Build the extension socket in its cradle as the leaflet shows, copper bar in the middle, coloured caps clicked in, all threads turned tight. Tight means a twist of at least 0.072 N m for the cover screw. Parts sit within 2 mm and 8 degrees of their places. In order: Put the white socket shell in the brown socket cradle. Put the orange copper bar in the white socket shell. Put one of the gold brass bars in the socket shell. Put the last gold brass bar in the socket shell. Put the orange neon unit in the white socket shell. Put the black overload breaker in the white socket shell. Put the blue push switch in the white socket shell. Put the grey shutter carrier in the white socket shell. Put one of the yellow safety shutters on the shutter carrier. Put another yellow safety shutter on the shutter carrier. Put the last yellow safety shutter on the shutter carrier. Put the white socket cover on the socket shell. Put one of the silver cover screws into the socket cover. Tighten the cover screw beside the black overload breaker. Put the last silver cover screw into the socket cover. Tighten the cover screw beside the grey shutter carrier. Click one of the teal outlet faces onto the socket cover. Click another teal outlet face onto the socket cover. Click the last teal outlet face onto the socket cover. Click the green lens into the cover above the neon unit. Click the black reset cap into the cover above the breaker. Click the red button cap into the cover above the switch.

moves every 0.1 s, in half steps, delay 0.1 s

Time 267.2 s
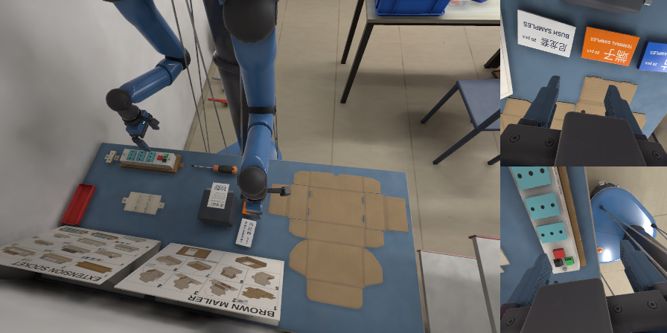C563 R377703386500600500516500599094e409665456 L485705312500600500517500599075e492669388

hold
hold
hold
hold
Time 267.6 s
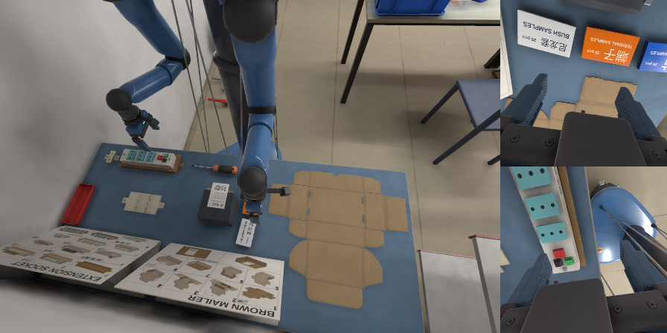C563 R377703386500600500516500599094e409665456 L485705312500600500517500599094e492669388

hold
hold
hold
hold
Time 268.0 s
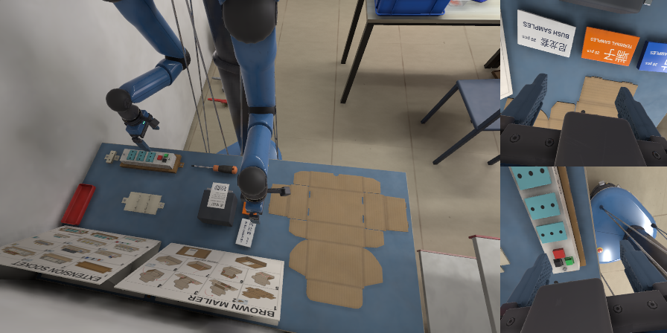C563 R377703386500600500516500599094e409665456 L485705312500600500517500599094e492669388

hold
hold
hold
hold
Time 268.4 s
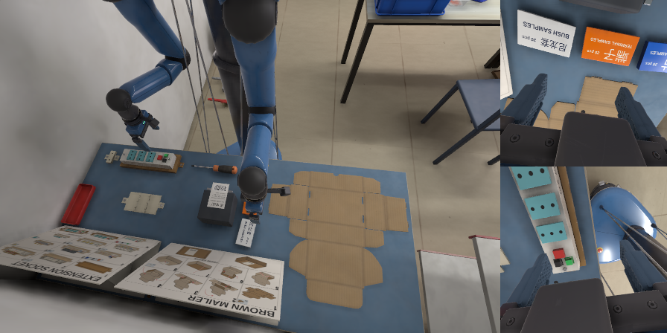C563 R377703386500600500516500599094e409665456 L485705312500600500517500599094e492669388

done
